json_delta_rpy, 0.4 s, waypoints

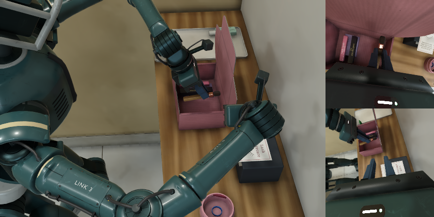R 561 -171 222, 10 71 -70, 99 -14 0, 24. L 526 7 113, 49 -12 -86, -12 -99 7, 12. Base. Camera 239 -797 1007, 13 65 -75, 98 -20 0

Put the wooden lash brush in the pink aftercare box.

{"right": {"position": {"x": 0.0, "y": -0.3, "z": -0.2}}, "left": {"position": {"x": 1.2, "y": -0.5, "z": -15.5}, "rotation": {"roll": 0.4, "pitch": 1.7, "yaw": 0.2}, "grip": 0.09}, "base": {"forward": -0.2, "left": -0.3, "turn_left": 0.0}}
